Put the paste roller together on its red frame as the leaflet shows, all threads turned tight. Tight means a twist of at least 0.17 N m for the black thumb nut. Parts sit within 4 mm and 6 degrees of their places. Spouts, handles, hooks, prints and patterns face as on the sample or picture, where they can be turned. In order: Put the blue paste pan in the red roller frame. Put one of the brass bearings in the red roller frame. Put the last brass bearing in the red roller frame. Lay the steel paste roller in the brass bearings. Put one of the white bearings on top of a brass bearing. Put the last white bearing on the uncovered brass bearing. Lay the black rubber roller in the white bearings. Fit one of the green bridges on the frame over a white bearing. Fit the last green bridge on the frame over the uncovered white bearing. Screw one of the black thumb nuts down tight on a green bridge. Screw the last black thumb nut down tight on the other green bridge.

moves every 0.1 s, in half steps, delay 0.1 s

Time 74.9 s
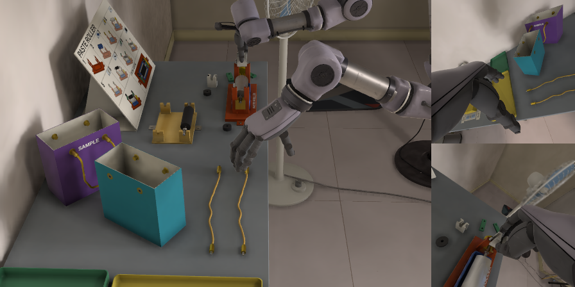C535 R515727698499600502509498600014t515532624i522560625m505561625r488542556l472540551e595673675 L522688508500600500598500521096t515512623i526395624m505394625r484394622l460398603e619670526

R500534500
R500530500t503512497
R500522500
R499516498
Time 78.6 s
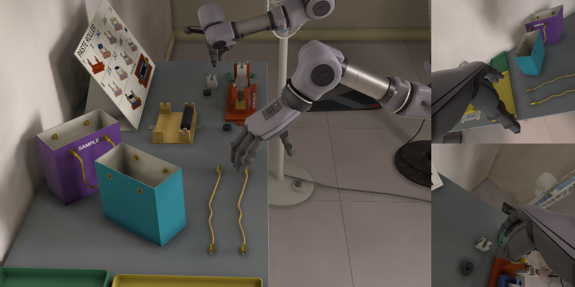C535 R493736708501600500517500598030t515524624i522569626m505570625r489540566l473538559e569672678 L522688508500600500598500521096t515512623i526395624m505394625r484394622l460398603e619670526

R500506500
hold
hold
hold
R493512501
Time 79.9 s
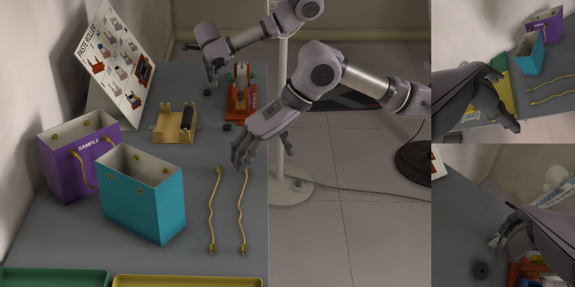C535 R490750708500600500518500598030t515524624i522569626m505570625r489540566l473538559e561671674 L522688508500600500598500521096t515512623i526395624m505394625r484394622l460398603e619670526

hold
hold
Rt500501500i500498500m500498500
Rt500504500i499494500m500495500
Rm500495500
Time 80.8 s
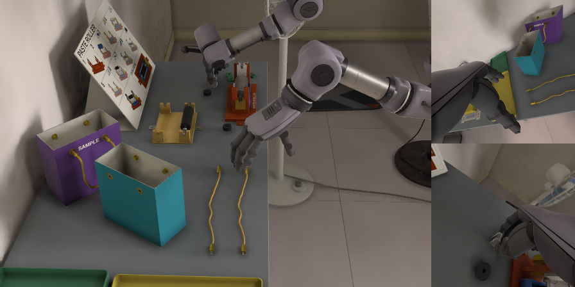C535 R490751709500600500518500598018t515529625i522562626m505562626r489540566l473538559e560671673 L522688508500600500598500521096t515512623i526395624m505394625r484394622l460398603e619670526

Rt501509497i500494498m500496498r500500498l500500499
Rt501512496i499492497m500494497r500500497l500500497
Rt501512496m500494498r500500497
Rt501513497i499492498m500494498r500500497l500500498
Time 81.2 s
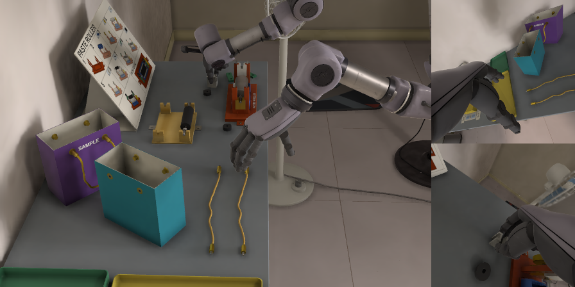C535 R490752709500600500518500598014t515531624i522560625m505561625r489540564l473538557e560671673 L522688508500600500598500521096t515512623i526395624m505394625r484394622l460398603e619670526

Rt501513496r500500497l500500498
Rr500500497l500500498
R500498500t502511497i499493498r500500497l500500498
R500484500t502509497i500494498m500495498r500501497l500501498
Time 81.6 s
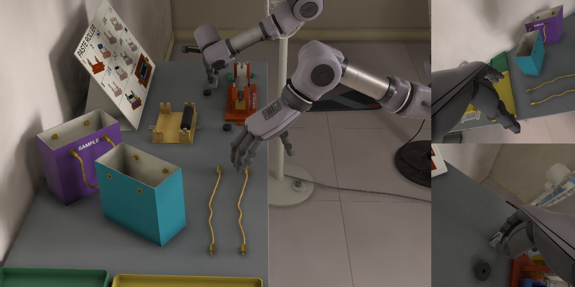C535 R490751708500600500518500598014t515531624i522560625m505561625r489540560l473538555e560671673 L522688508500600500598500521096t515512623i526395624m505394625r484394622l460398603e619670526

R500464500t501508498m500496498r500501497l500501498
R501442502l500501498
R500424500t501510497r500501499l500501498
R500416500t501511497
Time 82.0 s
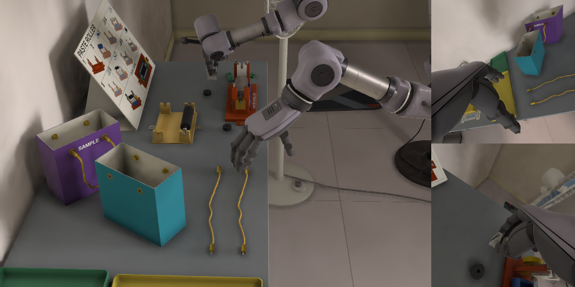C535 R490742709499600500518500598015t515530624i522560625m505560625r488541557l473539552e564672675 L522688508500600500598500521096t515512623i526395624m505394625r484394622l460398603e619670526

R500414500t501512496m500496498r500501499l500501499
R500424500t501513497i499493498m500495498r500501499
R500438500
R500456500m500494498
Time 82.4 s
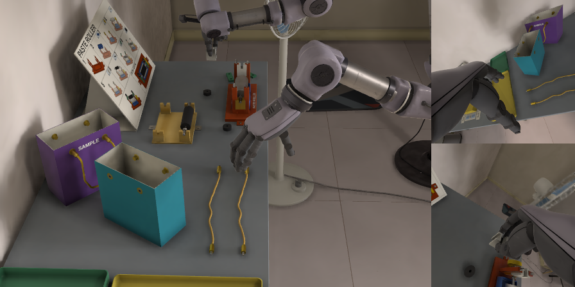C535 R490724708499600500517500598014t515531624i522560625m505561625r488543556l472540551e568671680 L522688508500600500598500521096t515512623i526395624m505394625r484394622l460398603e619670526

R500470500m500495498
R500486500t502509497i500494498m500496498
Rt501507498i500495498m500497499
Rt501505499i500496499m500498500r500500501
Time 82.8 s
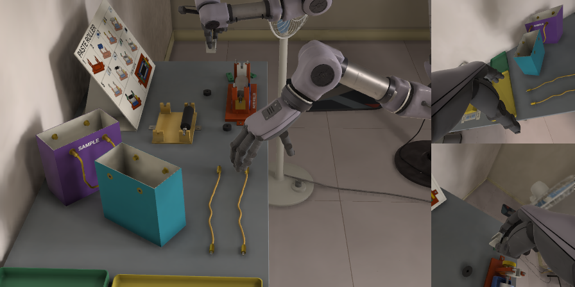C535 R490719708500600500518500598014t515531624i522560625m505560625r488543556l472540551e568671682 L522688508500600500598500521096t515512623i526395624m505394625r484394622l460398603e619670526

Rt501506499l500500501
Rt501509498i500495499m500497499 B500501500
Rt501507498 B500510500
Rt501505499i500496499m500498499 B500525500
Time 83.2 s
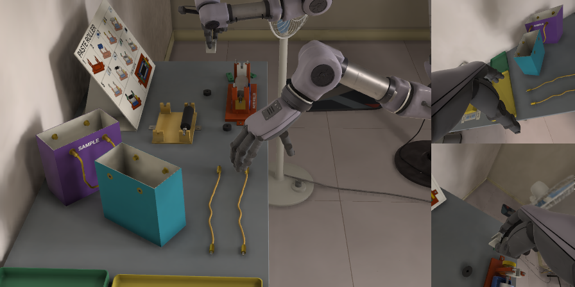C535 R490719708500600500518500598015t515531624i522560626m505561625r488543556l472540552e568671682 L522688508500600500598500521096t515512623i526395624m505394625r484394622l460398603e619670526

Rt501504499i500497499m500499499r500499502l500499501 B500539500
Rt500503499r500499503l500499502 B500545500
Rt500502499i500498499r500498503l500499503 B500543499
Rt500504499r500499503 B500532499
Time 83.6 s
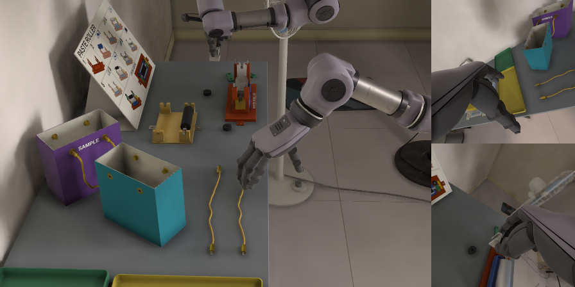C535 R493719692500600500518500598016t515530624i522560626m505561625r488542559l473539553e571671668 L525688492500600500598500521096t515512623i526395624m505394625r484394622l460398603e622670512

Rt501508498i500496499m500498499 B500514500
Rt501512497i500494498m500496499r500501499l500500499
Rt502514496i499492498m500494498r500501497l500501498
hold
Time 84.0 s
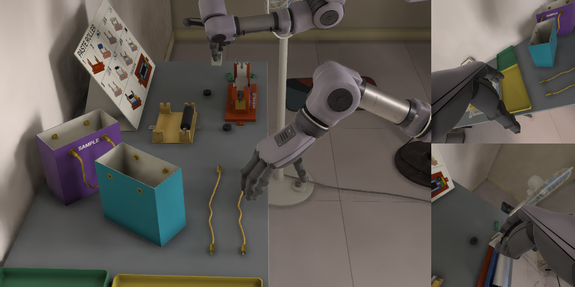C535 R494719687500600501518500598015t515531624i522560625m505561625r488542560l473539554e572671659 L526688486500600501598500520096t515512623i526395624m505394625r484394622l460398603e624670503

Rr500501497l500501498
Rt501511497i499493497m500496498l500501498
Rt501509498i500494498m500496499
Rt501508498i500495498m500497499
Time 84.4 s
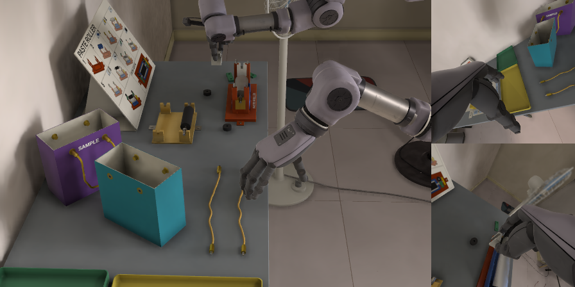C535 R494719687500600500518500598014t515531624i522560625m505560625r488543556l472540552e572671660 L526688486500600500598500520096t515512623i526395624m505394625r484394622l460398603e624670504

hold
Rt501507499
R502500499i500496499m500498499
R511500482500498500500r500500501l500499501
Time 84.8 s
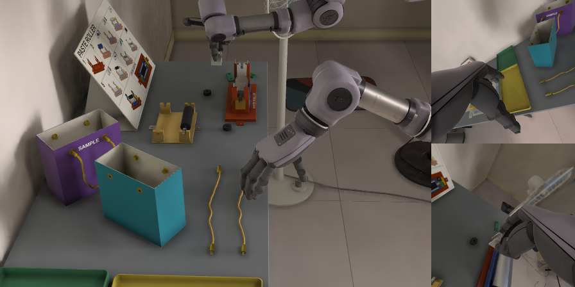C535 R494719686500600500518500598015t515530625i522560625m505560625r488543556l472540551e572671660 L526688486500600500598500520096t515512623i526395624m505394625r484394622l460398603e624670504

R527502461500496500500t501506498r500499501
R543504436500492500500t501504499i500497499m500499500r500499502l500499502
R557504419500490500500t501503499r500499503l500499502
R557504416500490500500r500499503l500499502
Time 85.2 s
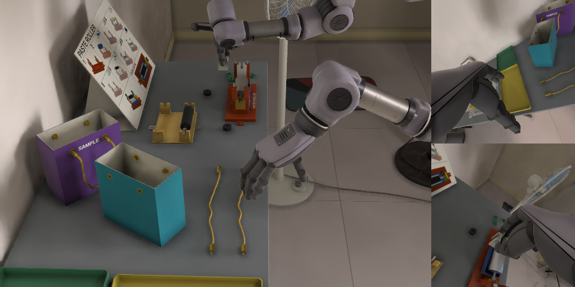C535 R501719676500600500513500599016t515530625i522560625m505561625r488542558l472539553e578673654 L526688486500600500598500520096t515512623i526395624m505394625r484394622l460398603e624670504

R551504424500492500500t500503499l500499502
R540502442500494500500t500505499
R525502465500496500500t500506499m500498499
R510502484t501508498i500496499m500497499r500500499l500501499
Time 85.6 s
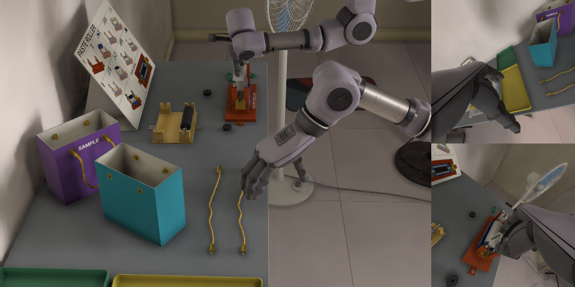C535 R512720661499600501508499600016t515530624i522560625m505561626r488541560l473538555e591675639 L526688486500600500598500521096t515512623i526395624m505394625r484394622l460398603e624670504

R505500493500498500500r500501498l500501498
Rt501506499m500498499
Rt501505499
Ri500496499
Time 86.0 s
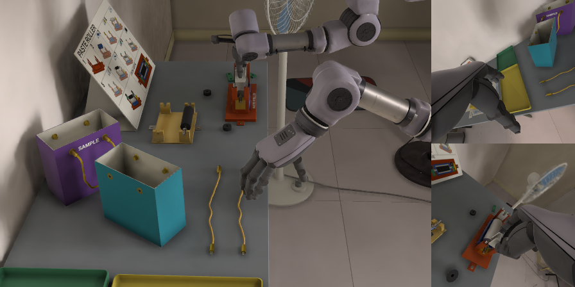C535 R513720660499600501507499600015t515530625i522560625m505561625r488542559l473539553e593675636 L526688486500600500598500520096t515512623i526395624m505394625r484394622l460398603e624670504

Rt501504499i500497499m500499499r500499501l500500501
Rr500499502
Rt500503499i500498499l500499502
R500502500t500506498i500497499
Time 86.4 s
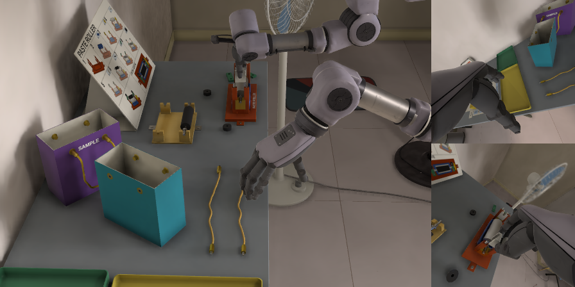C535 R513720660499600501507499600016t515530625i522560625m505561625r488541560l473539554e593675636 L526688486500600500598500520096t515512623i526395624m505394625r484394622l460398603e624670504

R500508500t501509498i500495499m500497499l500500499
R500514500499500498500t501512497i500494498m500495498r500501498
R500518500t502514497i499492498m500494498l500501498
R498520501t501512497r500501497l500501498
